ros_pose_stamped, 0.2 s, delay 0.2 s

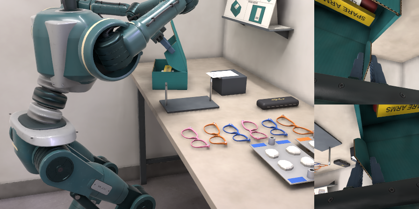R 457 19 175, 58 -36 -73, 54 84 1, 17. L 566 192 163, 60 -35 -72, 47 88 -4, 15. Base. Camera -430 -1098 484, 55 75 -36, 81 -59 -1
right_pose: {position: {x: 0.4568, y: 0.0195, z: 0.1752}, orientation: {x: 0.264, y: 0.892, z: -0.097, w: 0.355}}
right_gripper: {position: 0.0173}
left_pose: {position: {x: 0.5664, y: 0.1915, z: 0.1631}, orientation: {x: 0.216, y: 0.903, z: -0.107, w: 0.356}}
left_gripper: {position: 0.0153}
base: {forward: 0.0000, left: 0.0000, turn_left: 0.000}

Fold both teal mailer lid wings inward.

right_pose: {position: {x: 0.4577, y: 0.0201, z: 0.1725}, orientation: {x: 0.284, y: 0.893, z: -0.092, w: 0.336}}
right_gripper: {position: 0.0171}
left_pose: {position: {x: 0.5708, y: 0.1930, z: 0.1647}, orientation: {x: 0.218, y: 0.911, z: -0.101, w: 0.336}}
left_gripper: {position: 0.0169}
base: {forward: -0.0001, left: 0.0002, turn_left: 0.000}
